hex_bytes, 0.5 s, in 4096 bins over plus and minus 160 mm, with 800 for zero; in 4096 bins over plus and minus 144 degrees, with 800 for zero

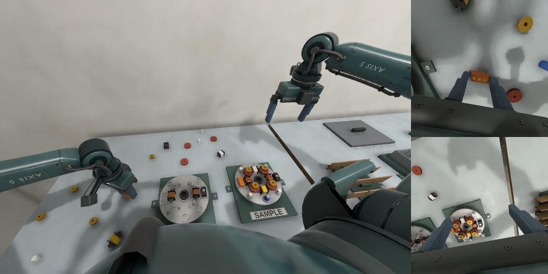R 278 276 397, -1 100 1, 100 1 7, 110. L -275 472 223, 0 100 -1, -94 0 33, 42. Base. Camera 1299, 0 68 74, 100 0 0

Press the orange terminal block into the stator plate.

8008008008008008000008007F8834800800800FC0800800800
